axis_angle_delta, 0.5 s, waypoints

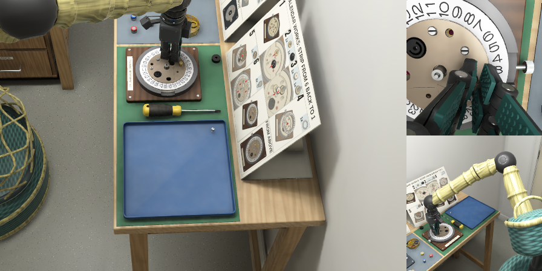R 729 -225 55, -2 0 -100, 44 90 -1, 8. Camera 477 -1299 1396, 18 50 -85, 97 -23 7

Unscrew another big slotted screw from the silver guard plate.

position: -0.1 -0.5 0.4; rotation: 0.03 0.01 1.00 18.8; gripper: 2.3
